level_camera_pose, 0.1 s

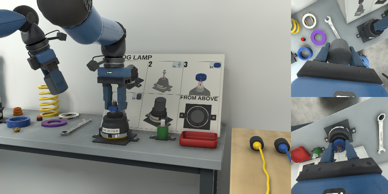R -97 178 871, 0 100 0, -90 0 44, 38. L -290 116 917, 27 91 32, 61 9 -78, 59. Camera 1045, 0 17 99, 100 0 0
R476544468500600500410500544038 L427529479527591532561509422059

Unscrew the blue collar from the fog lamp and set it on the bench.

R476545468500600500400500498000 L427529479527591532561509422049
